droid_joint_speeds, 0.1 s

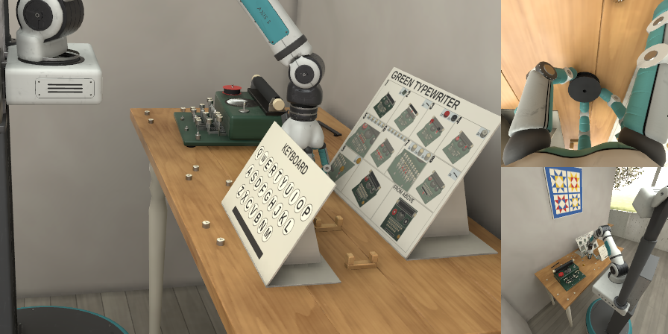R joints 27 47 93 0 40 25, 575 -264 15, 1 0 -100, 61 -79 0, 51, tips 0 -33 147, 113 -36 129, 20 28 147, -20 27 147, -111 -36 131. Torso joints 669. Base. Camera 29 -1715 580, 27 90 -33, 96 -27 7

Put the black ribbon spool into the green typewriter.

[0.00, 0.00, 0.00, 0.00, 0.00, 0.00, 0.79, 0.000, 0.020, -0.004, -0.010, 0.006, 0.006, -0.009, -0.015, -0.005, 0.009, -0.015, -0.005, 0.028, 0.011, 0.023, 0.000, 0.000, 0.000, 0.00]
